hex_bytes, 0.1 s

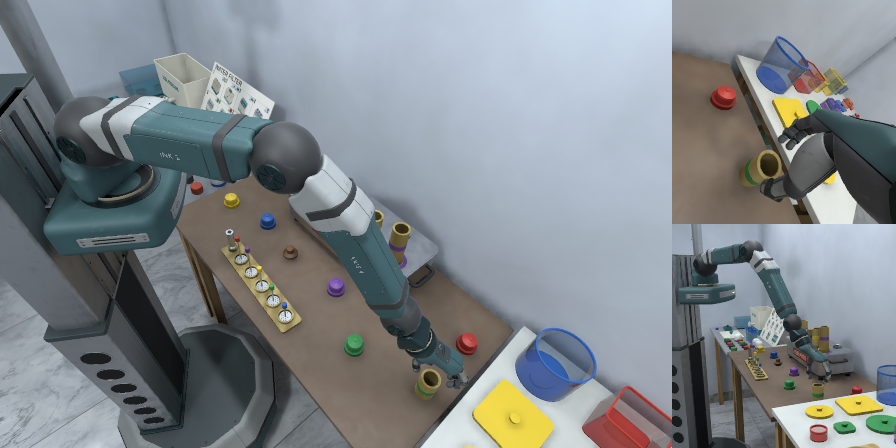R 262 801 329, -1 100 0, 95 1 -32, 58, tips 15 10 124, 24 83 125, 6 83 125. Camera 900, 4 72 69, 100 -6 0

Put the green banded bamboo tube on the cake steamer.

7FB8037FF80A7F180F649800800800800800800800800800
